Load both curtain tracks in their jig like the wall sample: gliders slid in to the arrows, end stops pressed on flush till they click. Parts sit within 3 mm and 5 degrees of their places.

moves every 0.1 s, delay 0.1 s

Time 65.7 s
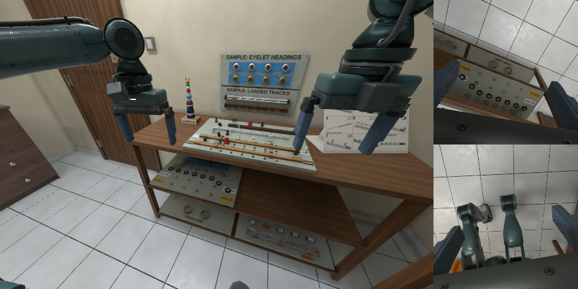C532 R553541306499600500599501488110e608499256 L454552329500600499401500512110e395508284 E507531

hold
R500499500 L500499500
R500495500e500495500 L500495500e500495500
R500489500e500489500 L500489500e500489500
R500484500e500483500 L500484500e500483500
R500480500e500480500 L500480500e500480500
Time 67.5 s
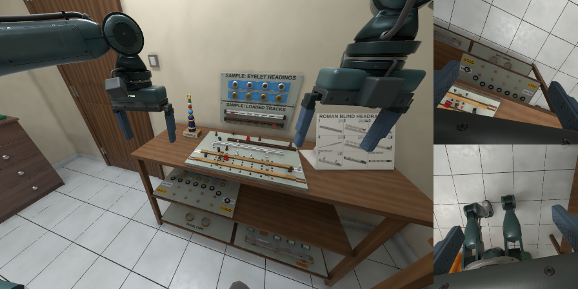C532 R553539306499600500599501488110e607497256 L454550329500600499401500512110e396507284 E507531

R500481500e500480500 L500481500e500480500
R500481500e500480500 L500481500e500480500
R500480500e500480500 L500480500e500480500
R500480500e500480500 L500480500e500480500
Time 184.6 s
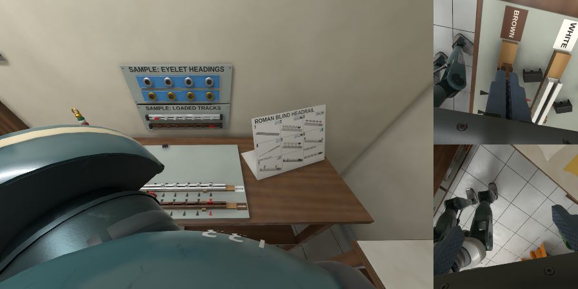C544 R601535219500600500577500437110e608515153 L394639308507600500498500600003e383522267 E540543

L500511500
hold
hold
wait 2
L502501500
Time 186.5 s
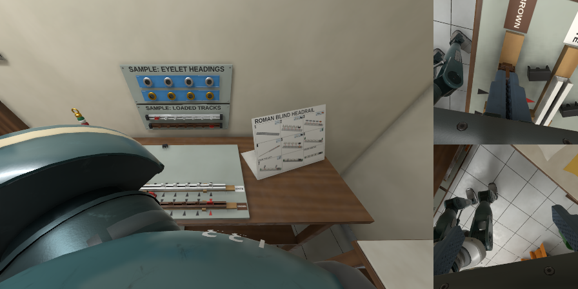C544 R601535219500600500577500437110e608515153 L402641308505600500497500600003e383523272 E540543

L540500501501500503500
L542500501501499502500
L538500500
L532500500
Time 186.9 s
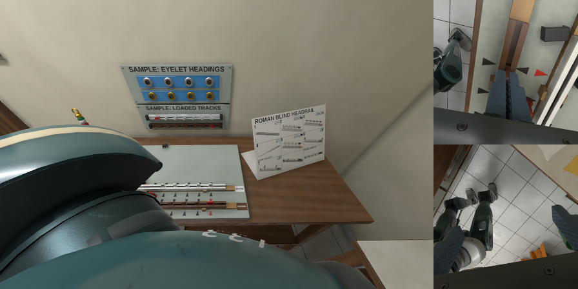C544 R601535219500600500577500437110e608515153 L418641309501600501497499600003e382530277 E540543

L523500500e501513510
L515500501
L507500500
L502500500
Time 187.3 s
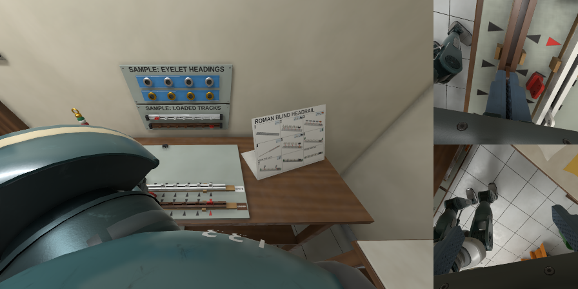C544 R601536219500600500577500437110e608515153 L427642309501600501497499600003e382533280 E540543

hold
L500500500
L500500500500500500511
hold
hold
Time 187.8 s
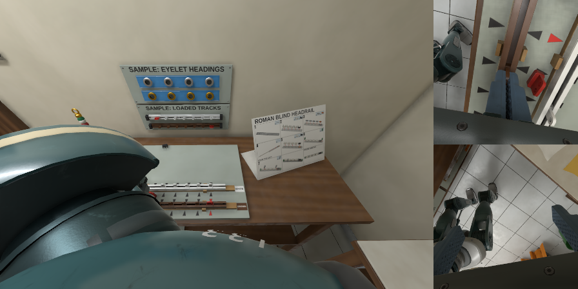C544 R601536219500600500577500437110e608515153 L427642309501600501497500600010e382533280 E540543

hold
hold
hold
L499491501
L497482504500498500503
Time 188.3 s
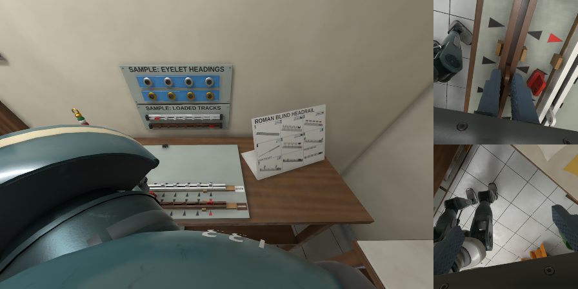C544 R601536219500600500577500437110e608515153 L427640309501600501497500600014e382532279 E540543

L488483517500490500500e499493488
L479489530500481500500e499500493
L475495535499473500500e499505499
L477498533499469500500e500507505
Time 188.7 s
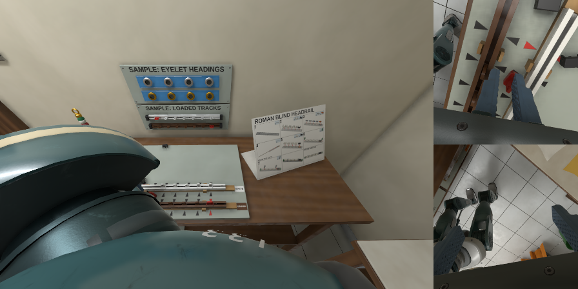C544 R601536219500600500577500437110e608515153 L420635319501600500472500596017e382531276 E540543

L479499531500468500500e500510505
L479499530500468500500
L479500531500468500500
L478501531500468501500
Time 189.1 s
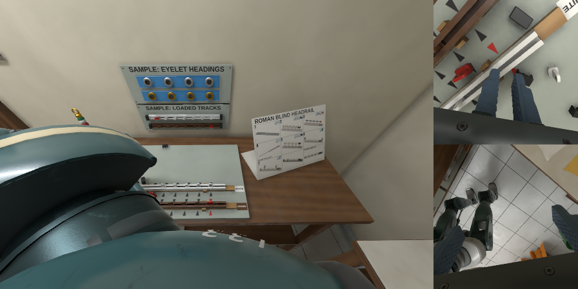C544 R601535219500600500577500437110e608515153 L410635333501600500431501573017e382535279 E540543

L478503532500471501500e502510514
L478505531500476500500
L484508523500485500500
L490511513500493500500
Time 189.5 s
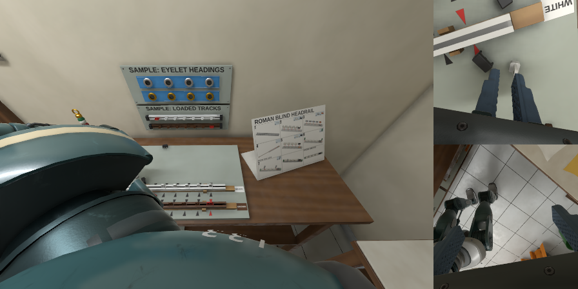C544 R601536219500600500577500437110e608515153 L402637345501600500410501544017e383539286 E540543

L496507506
hold
L500500500
hold
L500502499
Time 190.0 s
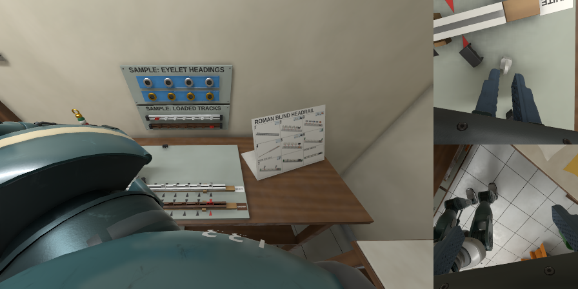C544 R601536219500600500577500437110e608515153 L401639346501600500410501543017e384540288 E540543

L500507500500501500500
L501513500500502500500
L501514501
L500512500
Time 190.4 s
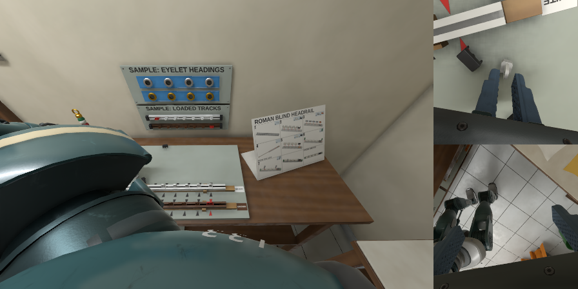C544 R601536219500600500577500437110e608515153 L401644346501600500410501544017e385540291 E540543

L500507500
hold
hold
L500500500500500500483
hold
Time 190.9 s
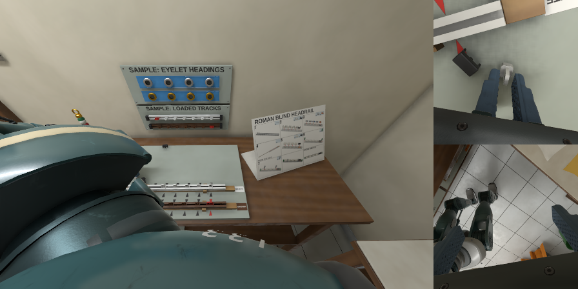C544 R601536219500600500577500437110e608515153 L401645346500600500410500544017e385541292 E540543

hold
hold
hold
hold
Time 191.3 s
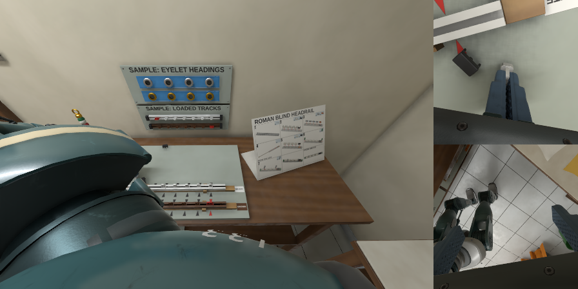C544 R601536219500600500577500437110e608515153 L401645346500600500410500544003e385541292 E540543

L500489500
L499478499500502500500
L497472495500512500500e493494477
L496472490500523499500e493496475
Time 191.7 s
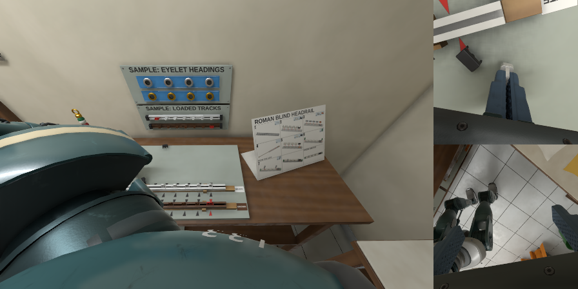C544 R601536219500600500577500437110e608515153 L401639346501600500412500547003e383539287 E540543

L494479485500530499500e494495475
L493487483500532498500e495495476
L492495481501533497500
L492499480501533497500
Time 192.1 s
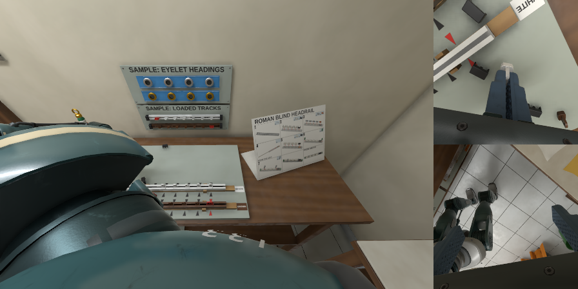C544 R601536219500600500577500437110e608515153 L399632341502600500435502576003e381537279 E540543

L492503479501533498500
L492506480502532498500
L493515483502527499500
L495523487501521499500e499508496
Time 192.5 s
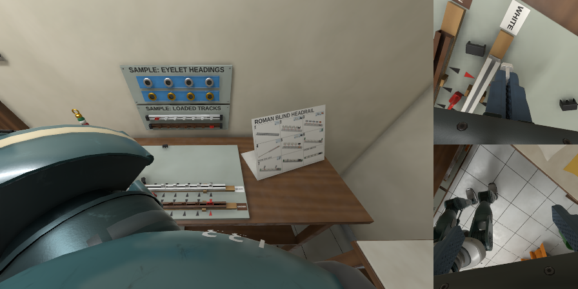C544 R601536219500600500577500437110e608515153 L395633331507600500483501598003e381536270 E540543

L497523493500512500500e500511504
L499518498
L500510500
L500503500
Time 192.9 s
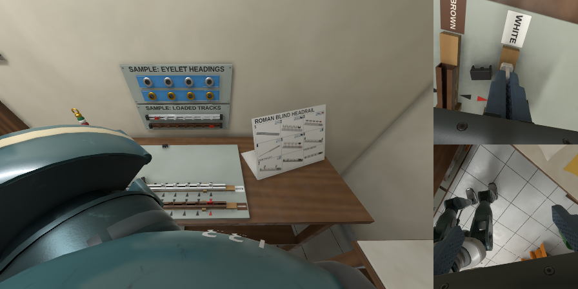C544 R601535219500600500577500437110e608515153 L394641328507600499497501600003e381538271 E540543

hold
hold
L500500500500500500500
L502500500
L504500500
